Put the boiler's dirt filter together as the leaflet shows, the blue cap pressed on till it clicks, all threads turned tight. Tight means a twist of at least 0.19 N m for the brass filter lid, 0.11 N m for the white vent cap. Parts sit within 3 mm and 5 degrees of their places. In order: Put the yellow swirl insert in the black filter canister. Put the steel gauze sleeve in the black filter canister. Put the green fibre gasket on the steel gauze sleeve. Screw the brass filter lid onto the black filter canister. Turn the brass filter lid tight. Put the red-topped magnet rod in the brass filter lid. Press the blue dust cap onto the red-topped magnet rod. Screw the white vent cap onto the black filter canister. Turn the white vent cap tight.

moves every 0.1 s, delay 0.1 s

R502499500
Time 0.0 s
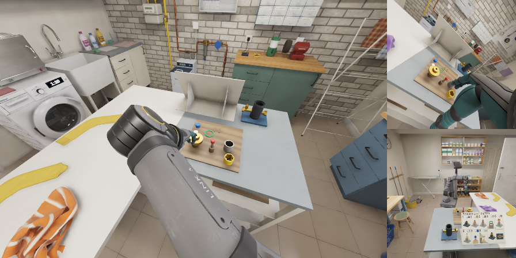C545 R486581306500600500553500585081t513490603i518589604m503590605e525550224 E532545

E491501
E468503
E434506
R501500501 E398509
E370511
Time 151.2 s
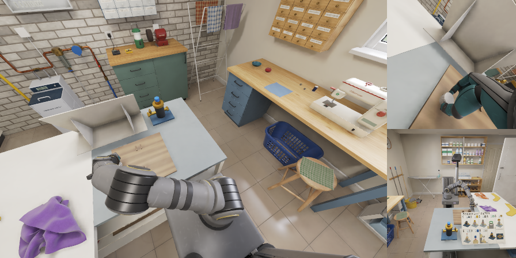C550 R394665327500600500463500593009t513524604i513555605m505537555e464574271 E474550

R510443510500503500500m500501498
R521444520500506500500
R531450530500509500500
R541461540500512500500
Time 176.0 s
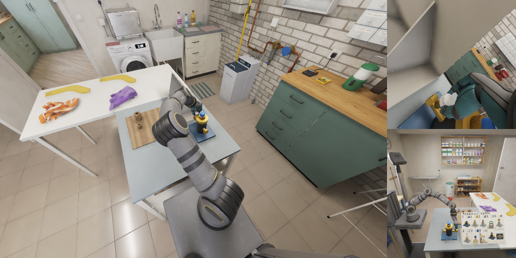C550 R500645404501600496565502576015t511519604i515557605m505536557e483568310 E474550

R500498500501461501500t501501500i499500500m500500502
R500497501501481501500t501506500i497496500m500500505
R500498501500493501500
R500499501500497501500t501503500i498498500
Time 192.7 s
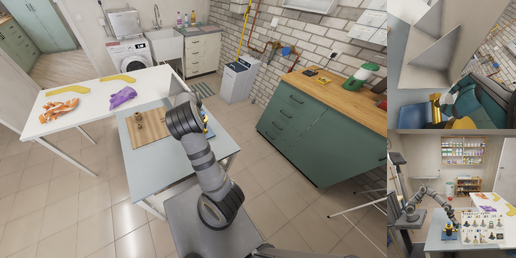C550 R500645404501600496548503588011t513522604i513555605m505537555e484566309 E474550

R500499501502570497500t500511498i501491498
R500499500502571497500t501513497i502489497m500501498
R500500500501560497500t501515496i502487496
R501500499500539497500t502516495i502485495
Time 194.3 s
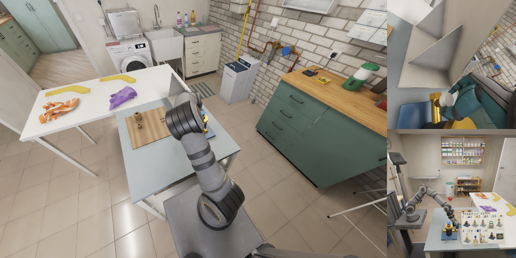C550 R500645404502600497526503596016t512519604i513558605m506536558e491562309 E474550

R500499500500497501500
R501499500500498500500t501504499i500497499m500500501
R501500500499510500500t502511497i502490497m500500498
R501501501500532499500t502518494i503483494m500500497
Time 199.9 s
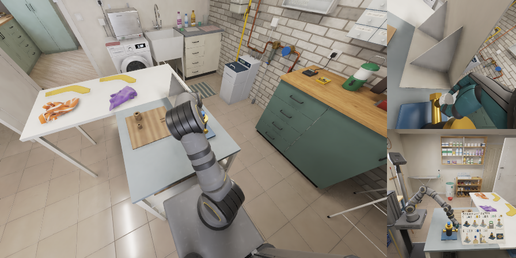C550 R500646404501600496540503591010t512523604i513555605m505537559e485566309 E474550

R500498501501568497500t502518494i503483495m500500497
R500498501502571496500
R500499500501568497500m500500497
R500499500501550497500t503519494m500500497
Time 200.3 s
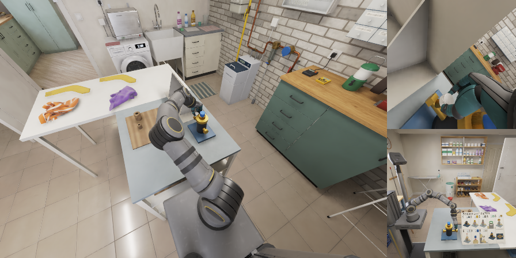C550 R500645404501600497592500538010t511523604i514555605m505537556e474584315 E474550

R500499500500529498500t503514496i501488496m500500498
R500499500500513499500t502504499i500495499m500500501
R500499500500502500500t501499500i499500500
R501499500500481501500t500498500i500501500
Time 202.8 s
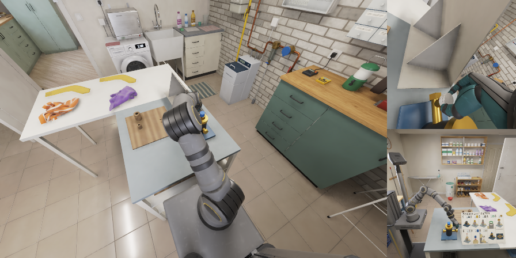C550 R500646404501600496548503588010t512523604i514554605m505537556e483568309 E474550

R500498501502570497500t502517495m500500498
R500499500502571497500m500501498
R500499500501560497500t503517495
R500499499500540498500
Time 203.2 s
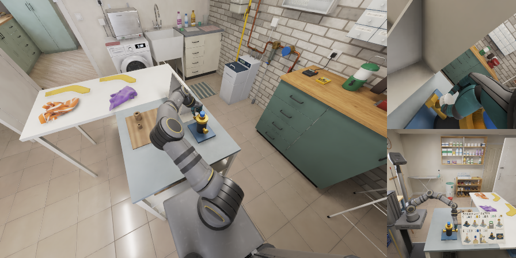C550 R500645404501600497595500530010t511523604i513554605m505537553e475586317 E474550

R500499499500520499500t502508498i501493498
R501499499500508500500t500499500i500499500m500499501
R500499500500492500500t500498500i500501500
R501499500499469501500t500497500
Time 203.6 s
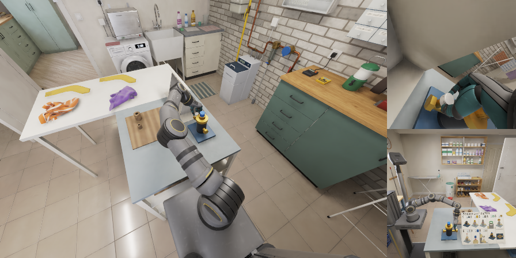C550 R500646404502600497599499514012t511521604i512556605m505537554e476590320 E474550

R500499500499448502500t500499500
R501499499499435502500t500499500i500500499
R501500499499430502500t500497500i500503500
R501502499499429502500
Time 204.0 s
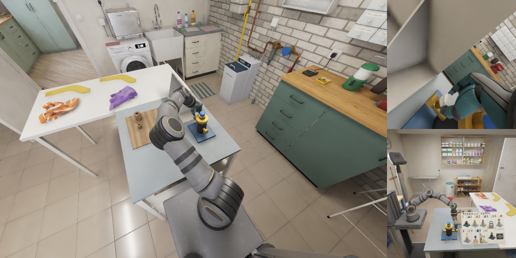C550 R500645404501600496572502569015t511519604i512557605m505537554e476575311 E474550

R500500499500440501500t500499500i500501500m500500501
R500498500501461501500t501501500i500499500m500500504
R499496500501480500500t502506500i500496500m500500508
hold
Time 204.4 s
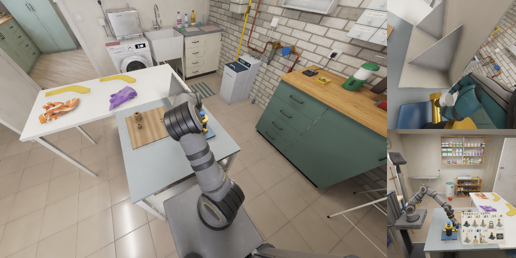C550 R500645404502600497527503596015t512519604i512558605m505536558e490563309 E474550

R500499501500497501500i500497500
R501500501500498501500i501497500
R501501501500510501500t502510498i502490498m500500499
R501501500500532499500t502517495i503484495m500500497
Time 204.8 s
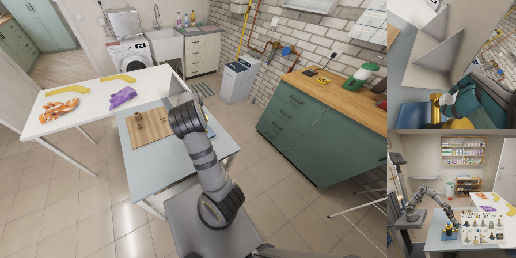C550 R500645404501600497525503597012t512521605i513556605m505536562e491562309 E474550

R500500500500553498500t502519494i503483494
R499499501501565497500t502520494i502483494m500500497
R499499501502570497500m500500497
R499499501502571496500t504519494
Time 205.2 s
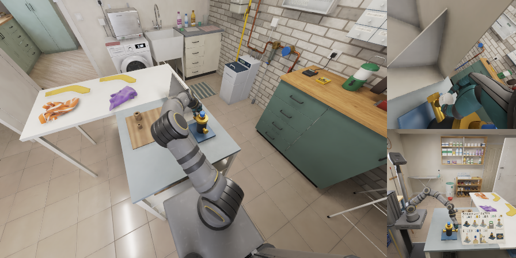C550 R501645404500600496577502564010t510523604i514555605m505537558e476577311 E474550

R500499500502560497500m500500497
R500499500501540497500
R500499500500520499500t503510498i501491498m500500499
R500499500500509499500t500499500i500499500m500500501
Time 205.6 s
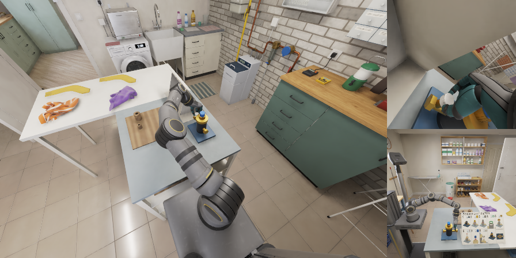C550 R500646403502600497599499515010t510523604i513555605m506537555e476590320 E474550

R500499500500492500500i500501500m500500502e495496495
R501499500499469501500t500498500
R501499500499448502500t501500500i500498499
R501499499499435502500i500499499
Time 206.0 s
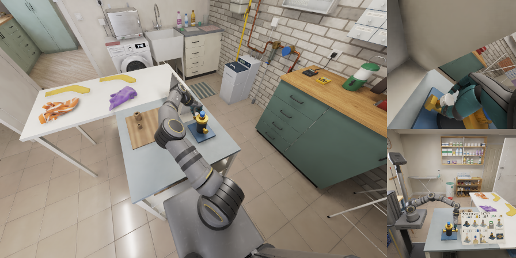C550 R500645404501600497593500538013t510521604i513557605m506536557e474585315 E474550

R501500499499430502500t500497500i500503500
R501502499499429502500
R500500499500440502500t499499500i500501500
R500498500501461501500t501500500i500499500m500500502
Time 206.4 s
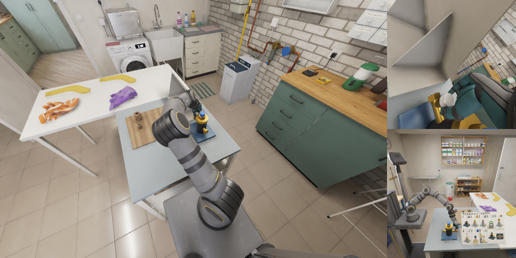C550 R501646404501600495541504591017t510518604i513559605m506537557e484566309 E474550

R499496500501480501500t503506500i500497500m500500505
hold
R500499501500497500500t502505500i499497500
R501500501500498500500i500499500
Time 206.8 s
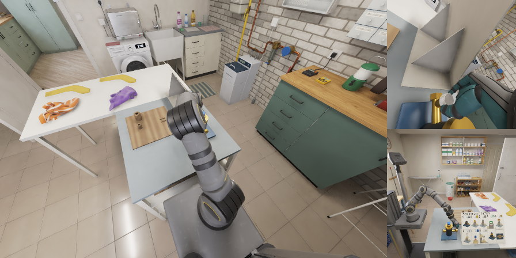C550 R500645403502600497524503597012t512522605i513557605m506536562e491562309 E474550

Rt502509498i501492498m500500499
Rt502517495i502485496m500500497
Rt502519494i502484495
Rt502520494i502483495m500500497
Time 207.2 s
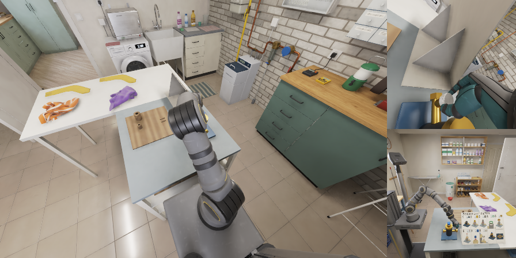C550 R500646404502600497523503597010t512523604i513555605m506536560e491562309 E474550

Rm500500497
hold
R500499500500503500500t502518494i503486495m500500497
R501501500500522500500t501516495i502487496
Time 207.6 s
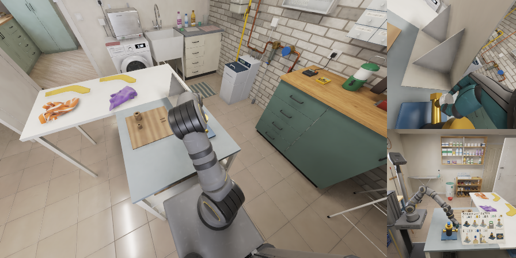C550 R500646404502600497524503597010t512523605i513554605m506537557e491562309 E474550

R501500500500543499500t501514496i502489497m500500497
R500499501501561498500
R500499501501569497500
R500499501502571497500i501489497m500501499
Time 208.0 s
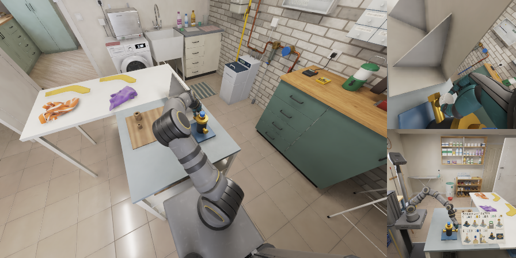C550 R501645404501600496571502571010t511523604i514555605m506537554e476575310 E474550

R500499500502568497500
R501500500501550497500t503513497i501490497m500501499
R501500499500530498500t503510498i501492498
R501500499499513499500t501503499i500497499
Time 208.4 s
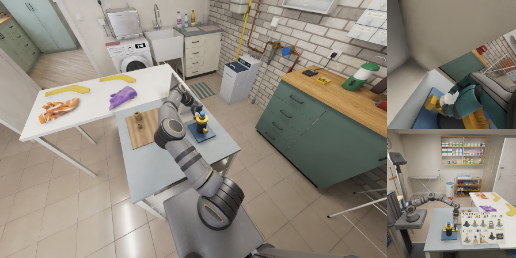C550 R500646404501600497599499517011t510523604i513556605m506538553e476590319 E474550

R501499500500503500500t500499500i501500500m500499501
R501499500499485500500t499498500i500501500e492492489
R501499500499466501500t500498500i500501500
R500499500499450502500t500498500i500502500
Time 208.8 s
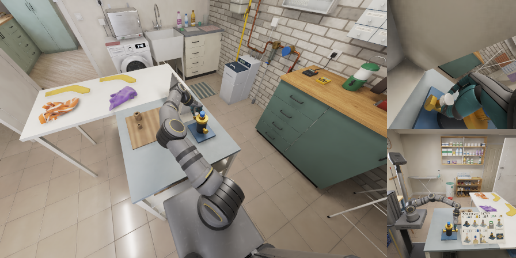C550 R500645404502600497596499526013t510521604i513557605m506537554e474588318 E474550

R500500499500446502500t500498500i500502500
R500500499500459501500i500501500
R500500499500476500500t502504500i499497500m499500509
R500500500500490500500t503505499i500497499
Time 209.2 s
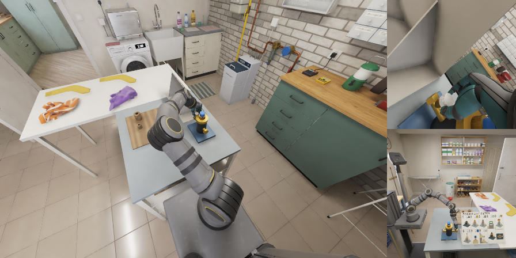C550 R500645404502600497572501569015t510520604i513558606m506536555e474577310 E474550

R501500501500496500500t503510498i501491498m500500505
Rt502516496i502485496m500501498
R501499501500502500500t502519494i502482494m500500497
R501499500500517500500t502516496i502486496m500500497
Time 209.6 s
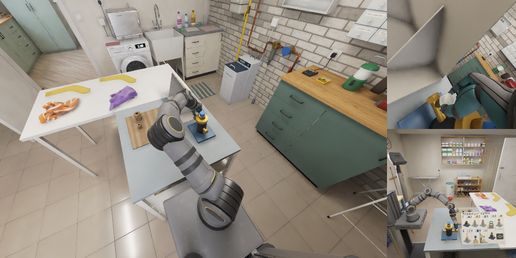C550 R500646404502600497570501571011t512523604i513555605m505537559e475576310 E474550

R501499500500535499500t501510498i501492498m500500497
R501499500501550498500t501508498i501493498
R501500500501554498500m500500497
R500500500501541498500t502511497i501491497
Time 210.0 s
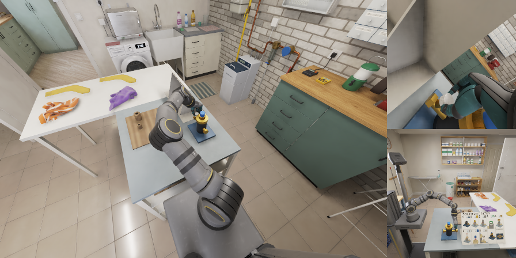C550 R500645404501600497594500534011t511523604i513556605m505537556e474586316 E474550

R501500499500524499500t502509498i501492498
R500499499500511500500t501503500i500498500m500500501
R500499500500505500500t501499500i500501500
Rt501498500i500502500
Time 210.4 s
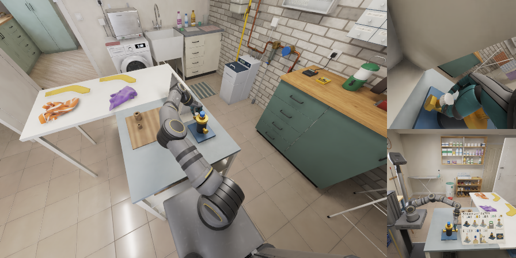C550 R500645403502600497599499513012t510522604i514557605m505537555e476591321 E474550

Rt501497500i500502500
R501500500t501497500i500502500
Rt501497500i500502500
Rt501497500m500500502
Rt501498500i499501500m500500504
